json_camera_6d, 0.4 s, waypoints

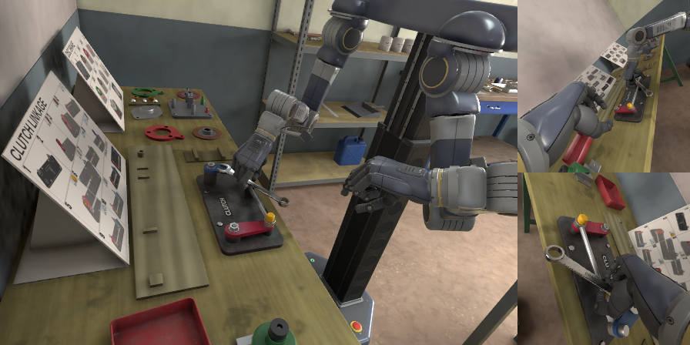R -29 35 880, -23 78 58, -49 42 -76, 17, tips 17 24 107, 17 70 108, 6 43 75, -10 40 66, -22 39 60. L 179 49 592, -51 56 65, 65 75 -13, 13, tips 15 -27 124, 16 -66 125, 6 -43 74, -10 -40 66, -21 -39 60. Base. Camera 527, 15 -85 -51
{"right": {"position": [-0.029, 0.035, 0.880], "rotation": [0.842, 0.459, -0.283, -0.488, 0.422, -0.764], "gripper": 0.017, "thumb": [0.017, 0.024, 0.107], "index": [0.017, 0.070, 0.108], "middle": [0.006, 0.043, 0.075], "ring": [-0.010, 0.040, 0.066], "little": [-0.022, 0.039, 0.060]}, "left": {"position": [0.179, 0.049, 0.592], "rotation": [0.555, -0.361, 0.750, 0.655, 0.745, -0.125], "gripper": 0.013, "thumb": [0.015, -0.027, 0.124], "index": [0.016, -0.066, 0.125], "middle": [0.006, -0.043, 0.074], "ring": [-0.010, -0.040, 0.066], "little": [-0.021, -0.039, 0.060]}, "base": [0.000, 0.000, 0.000]}

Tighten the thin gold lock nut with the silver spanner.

{"right": {"position": [-0.029, 0.035, 0.880], "rotation": [0.842, 0.460, -0.283, -0.487, 0.422, -0.765], "gripper": 0.009, "thumb": [0.017, 0.029, 0.107], "index": [0.018, 0.061, 0.108], "middle": [0.006, 0.044, 0.075], "ring": [-0.011, 0.040, 0.066], "little": [-0.021, 0.039, 0.060]}, "left": {"position": [0.179, 0.049, 0.592], "rotation": [0.555, -0.361, 0.750, 0.655, 0.745, -0.125], "gripper": 0.013, "thumb": [0.015, -0.027, 0.124], "index": [0.015, -0.067, 0.125], "middle": [0.006, -0.044, 0.074], "ring": [-0.010, -0.040, 0.065], "little": [-0.021, -0.039, 0.059]}, "base": [0.000, 0.000, 0.000]}
